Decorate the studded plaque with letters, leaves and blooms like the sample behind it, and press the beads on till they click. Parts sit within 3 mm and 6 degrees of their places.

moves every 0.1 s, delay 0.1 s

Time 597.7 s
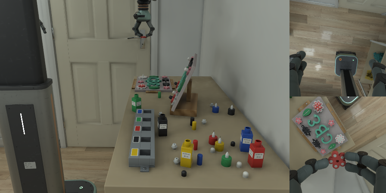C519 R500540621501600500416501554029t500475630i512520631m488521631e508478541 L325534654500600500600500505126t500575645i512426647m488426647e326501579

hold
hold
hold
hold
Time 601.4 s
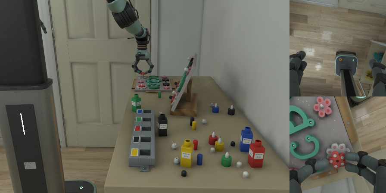C519 R498595624502600500406502535029t500475630i512520631m488521631e477508553 L325534654500600500600500505126t500575645i512426647m488426647e326501579

R499500499
hold
hold
R500504499
R499509499501500500500
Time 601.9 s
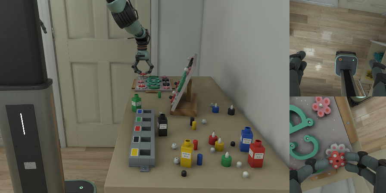C519 R497596624502600500406502535029t500475630i512520631m488521631e477508553 L325534654500600500600500505126t500575645i512426647m488426647e326501579

R499508499
R499504499
hold
hold
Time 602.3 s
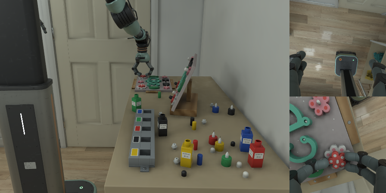C519 R497599624502600500406502535029t500475630i512520631m488521631e476508554 L325534654500600500600500505126t500575645i512426647m488426647e326501579

hold
Rt500504498i500498499m500498499
R500498499t500499500i500499500m500499500
Rt500498500i500502500m500502500
Rt500497500i500503500m500503500
R499498499t500495500i500508500m500507500
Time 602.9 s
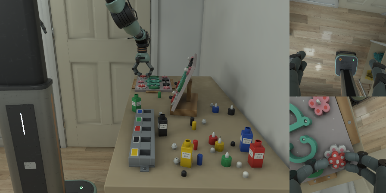C519 R497599624502600500406502535029t500474630i512520631m488521631e476508554 L325534654500600500600500505126t500575645i512426647m488426647e326501579

Rt500497500i500506500
Rt500499500
hold
R499495498
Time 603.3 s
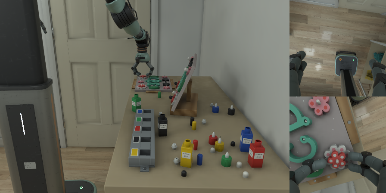C519 R497599625502600500406502535040t500471630i512527631m488527631e476508554 L325534654500600500600500505126t500575645i512426647m488426647e326501579

R499492498500501500500
R498490497500505500500
R496490495500511500500
R490490489500519500500
